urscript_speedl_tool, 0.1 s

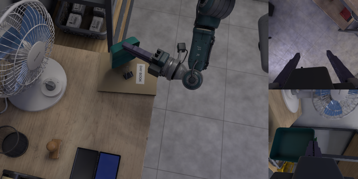R 17 731 431, -86 8 50, -4 -100 8, 2. L 382 652 -65, 0 100 0, -57 0 82, 80. Camera 897, 5 93 37, 100 -6 0

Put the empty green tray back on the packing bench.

speedl(in_tool([-0.032, 0.056, 0.051, 0.43, -0.08, 0.23]), a=5) # right
rq_move(255) # right
speedl(in_tool([0.000, -0.001, 0.000, 0.00, 0.00, 0.00]), a=5) # left
rq_move(0) # left
